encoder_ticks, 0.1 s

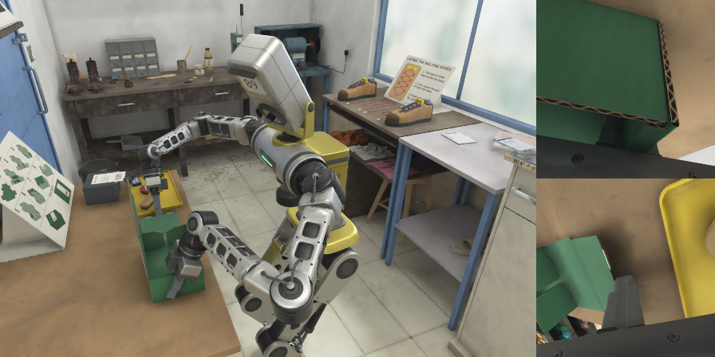R joints 73 65 -79 106 -74 66 -140, 432 -205 859, 5 52 -85, -8 -85 -53, 0. L joints 62 48 -68 124 -133 90 -113, 455 172 855, 49 0 -87, 1 100 1, 9. Torso joints 330. Base. Camera 488 925 1563, -33 -81 -48, -92 39 -1
2883,2789,1154,3251,1204,2802,459,0,2751,2599,1277,3456,540,3069,767,9,330,0,0,2048

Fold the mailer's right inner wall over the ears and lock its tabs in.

2825,2824,1185,3251,1299,2719,386,0,2749,2594,1273,3458,529,3069,774,8,330,0,0,2048
